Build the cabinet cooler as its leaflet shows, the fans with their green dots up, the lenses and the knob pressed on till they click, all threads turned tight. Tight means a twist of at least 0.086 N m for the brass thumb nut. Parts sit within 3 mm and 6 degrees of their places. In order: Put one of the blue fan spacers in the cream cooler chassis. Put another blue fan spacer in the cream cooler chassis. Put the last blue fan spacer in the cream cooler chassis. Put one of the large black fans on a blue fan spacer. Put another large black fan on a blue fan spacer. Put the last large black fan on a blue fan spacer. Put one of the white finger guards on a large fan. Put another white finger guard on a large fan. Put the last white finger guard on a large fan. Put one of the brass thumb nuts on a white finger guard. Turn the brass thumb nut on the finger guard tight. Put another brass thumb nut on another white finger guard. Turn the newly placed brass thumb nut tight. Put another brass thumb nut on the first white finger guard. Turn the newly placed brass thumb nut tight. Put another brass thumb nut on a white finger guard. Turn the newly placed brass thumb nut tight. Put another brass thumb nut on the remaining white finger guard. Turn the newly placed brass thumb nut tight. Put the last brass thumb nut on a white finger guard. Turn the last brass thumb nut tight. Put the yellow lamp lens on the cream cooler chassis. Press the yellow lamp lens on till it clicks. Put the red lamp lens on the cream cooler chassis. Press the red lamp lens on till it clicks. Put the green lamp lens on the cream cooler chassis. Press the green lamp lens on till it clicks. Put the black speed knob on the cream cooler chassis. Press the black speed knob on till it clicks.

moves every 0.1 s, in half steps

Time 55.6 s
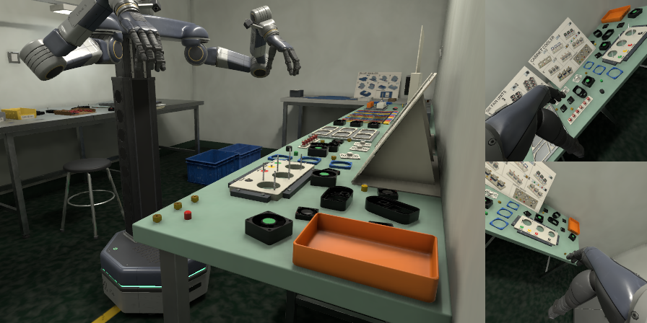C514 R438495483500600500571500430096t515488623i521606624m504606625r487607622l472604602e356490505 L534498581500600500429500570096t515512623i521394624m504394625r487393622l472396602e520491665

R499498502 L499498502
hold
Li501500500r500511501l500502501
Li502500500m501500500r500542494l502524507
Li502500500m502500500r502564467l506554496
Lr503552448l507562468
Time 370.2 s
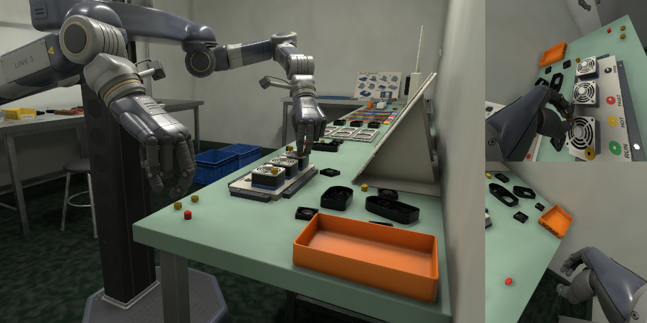C514 R472540373500600500588500453023t515528625i523566626m506566625r490540566l479539559e375510400 L538547465500600500497500600007t516464624i523442625m506442624r490459556l478459551e536479567

L499498502500572500500t499487496r500498499
L499498502500584500500e509570462
L500498500500594500500
L498498499500604500500e503530410
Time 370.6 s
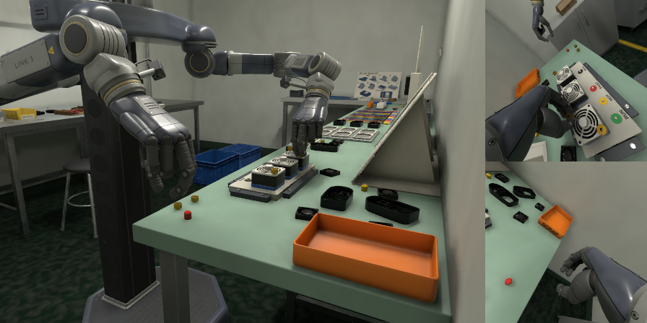C514 R472540373500600500588500453023t515528625i523566626m506566625r490540566l479539559e375510400 L539547465500600500555500583007t516463624i524441625m506442624r490457556l478458551e538493560

L497498501502610501500
L497498501503610499500t497488496i499507498e487498373
L497498501501610498500
L496498502501612498500
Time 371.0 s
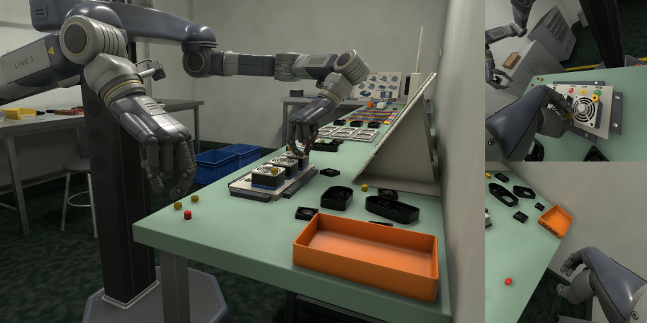C514 R472540373500600500588500453023t515528625i523566626m506566625r490540566l479539559e375510400 L539547464500600499599500516006t516463624i524441625m506442624r490457556l478458551e536494535

L494498501503594499500e459484390
L496496502504550501500
L496496502503516499500
hold
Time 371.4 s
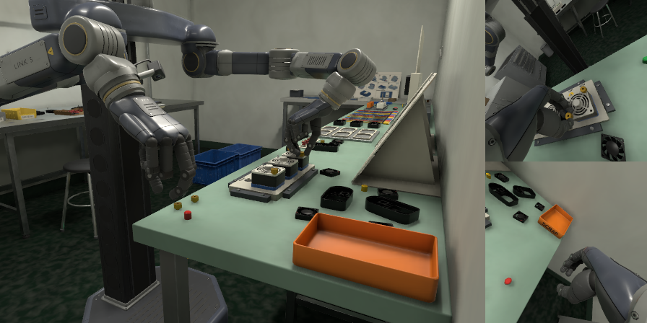C514 R472540372500600500588500453023t515528625i523566626m506566625r490540566l479539559e375510400 L539547464499600499596500473006t515463624i524441625m506442624r490457556l478458551e531492521

hold
Lt499493498i499504499m500503499
Lt500499500i500501500m500501500
Lt500501500i500499500m500499500
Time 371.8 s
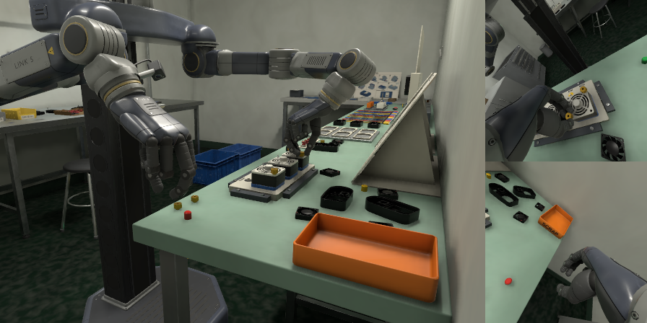C514 R472540373500600500588500453023t515528625i523566626m506566625r490540566l479539559e375510400 L539547464500600499596500473007t515464624i524441625m506442625r490457556l478458551e530492521

Lt500502500i500497500m500497500
Lt500502500i500497500m500496500
Lm500497500
Lm500499500
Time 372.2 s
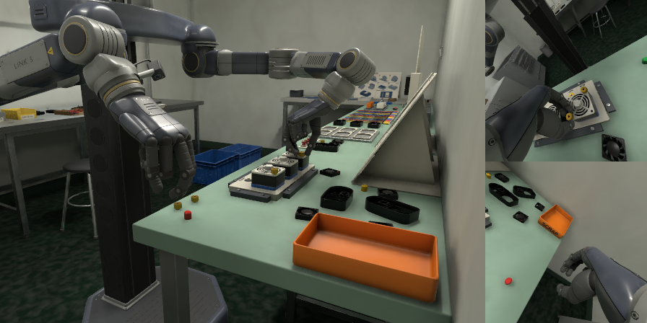C514 R472540372500600500588500453023t515528625i523566626m506566625r490540566l479539559e375510400 L538547464500600500596500473014t515467625i525438626m506438625r490457556l478458551e530492521

Lm500501500
L499500504500482500500
L499500504500440500500t500501500r500501501l500500501
L500500507500406500500r500501502e538510601
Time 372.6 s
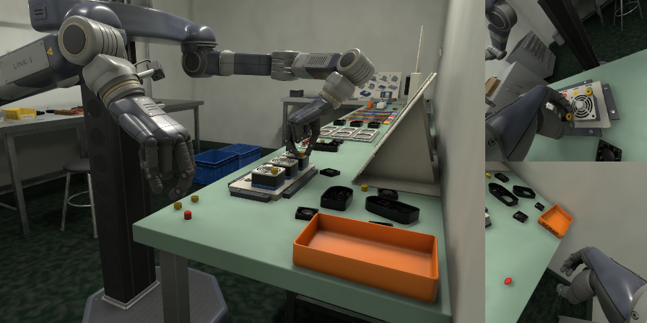C514 R472540372500600501588500453023t515528625i523566626m506566625r490540566l479539559e375510400 L538547464500600500600500503014t515467625i525438626m506439625r490458556l478458551e533493527

L500500507500392500500m500499500l500501502
L497498505498390499500t500501500r500500503l501502503
L496496502497390501500i499499500r500500503l501501503e511498619
L499498502497392501500r500501504l500500503
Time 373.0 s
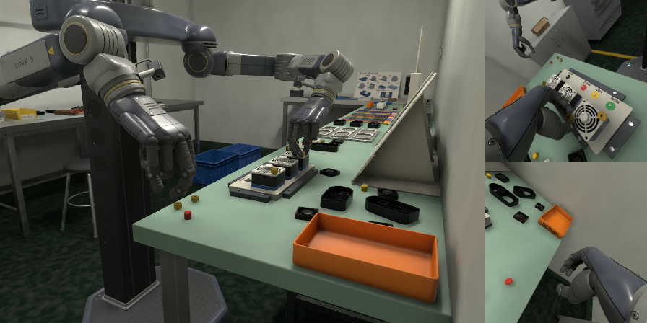C514 R472540373500600500588500453023t515528625i523566626m506566625r490540566l479539559e375510400 L538547465501600501565499576016t515468625i524437626m506438625r490458560l479460555e538494553

L498498503497400501500t500501500r500500504l500500503e498470585
L496498502497408501500m500499501l500500503e492432558
L499500502497420501500r500500502
L499500502498434499500r500500502l500500502
